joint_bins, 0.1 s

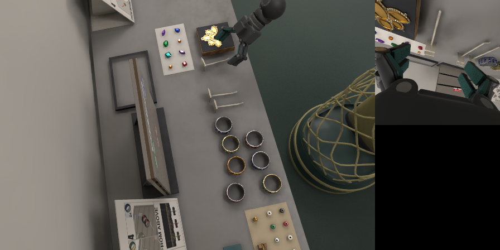R joints 88 86 63 127 21 43 -101, 640 -454 103, 73 0 -69, 4 100 4, 112. Torso joints 780. Base. Camera 994 88 1063, -10 -32 -94, -91 41 -4

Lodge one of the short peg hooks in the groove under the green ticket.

128 129 127 128 129 130 127 255 128 128 128 128
